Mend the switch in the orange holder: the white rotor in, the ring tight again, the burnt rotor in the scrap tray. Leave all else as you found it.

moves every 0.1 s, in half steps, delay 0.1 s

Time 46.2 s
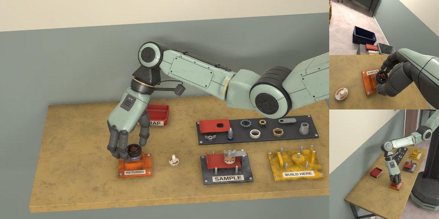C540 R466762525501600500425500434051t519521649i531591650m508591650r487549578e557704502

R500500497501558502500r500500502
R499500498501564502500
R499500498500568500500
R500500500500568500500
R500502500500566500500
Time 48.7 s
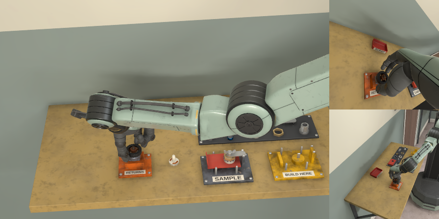C540 R466762525499600500557500583051t519521649i531591650m508591650r487549579e536690479

hold
R503500500500500500500
hold
R500500500
Rt500504500i500496500m500497500
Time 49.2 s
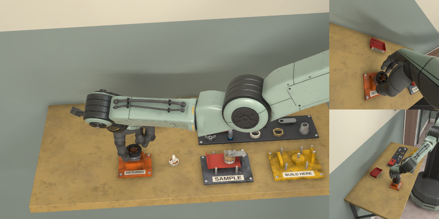C540 R466762525500600500558500582051t519521649i531591650m508591650r487549579e535689479

Rt500507500i500492500m500493500
R502500499500498500500t500510500i500489500m500490500
R502500499500496500500t500503500i500494500m500489500
R500500500500488500500t500498500i500499500m500499500
R498502501500474500500t501508498i499496499m500499499r500500499
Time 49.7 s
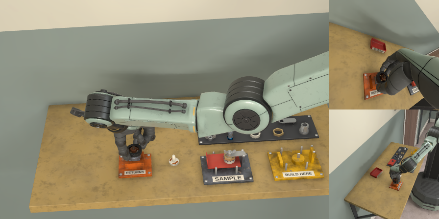C540 R466761525500600500554500584040t519524649i531583651m509583650r487549579e537691479

R499502498500462500500t501516497i499494498m499497498r500500496
R502500499500460500500t501521495i499491497m499493497
R500500500500458500500t501519496r500500496
R501498502500448500500i499489498m500492498r500500497
R501498502501438502500t500518496r500500497
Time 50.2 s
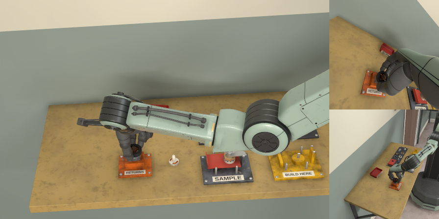C540 R466762525501600499516500599037t520527649i531583650m508583649r487549574e550707476

R501498502501434502500m500493498r500501497
R500500500501430502500
R500500500498426501500r500501497
R501500502498428501500
R501500502500432503500r500501497
